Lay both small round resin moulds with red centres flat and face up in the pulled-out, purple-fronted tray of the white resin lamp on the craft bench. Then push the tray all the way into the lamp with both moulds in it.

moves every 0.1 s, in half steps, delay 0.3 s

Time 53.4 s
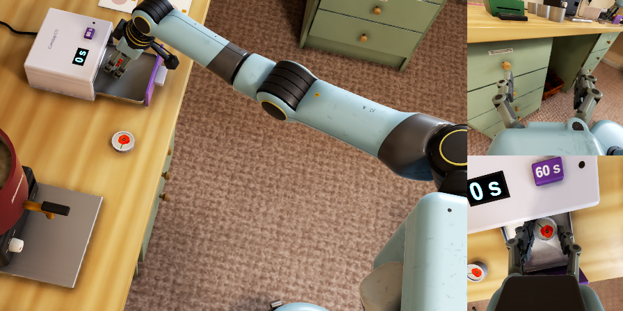C562 R467795469463592514536500593048e553734415 L500816247434514574573491568104e606769194

hold
R508484498
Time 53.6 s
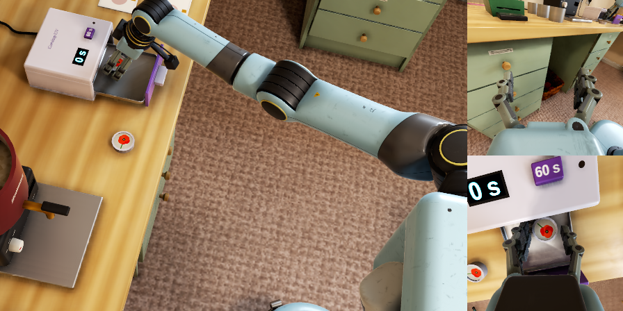C562 R467795469464592514536500593058e553734415 L500816247434514574573491568104e606769194

R514466495
R519458477
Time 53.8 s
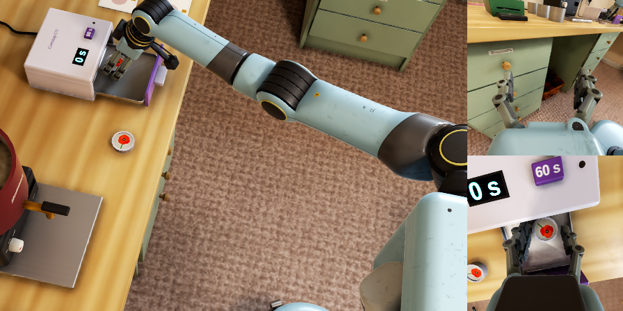C562 R467795469464592514536500593058e553734415 L500816247434514574573491568104e606769194

R518462453
R507480426498500498500
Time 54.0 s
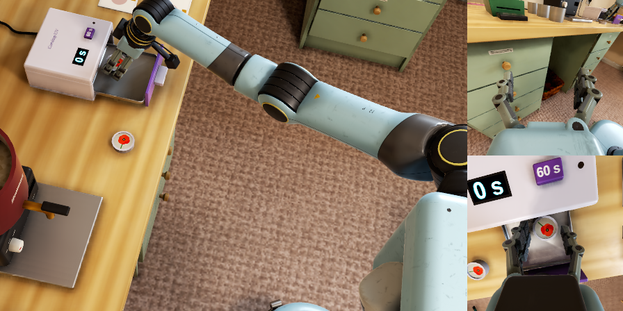C562 R468792468464592514536500593058e556739416 L500816247434514574573491568104e606769194

R493494408
R492500400
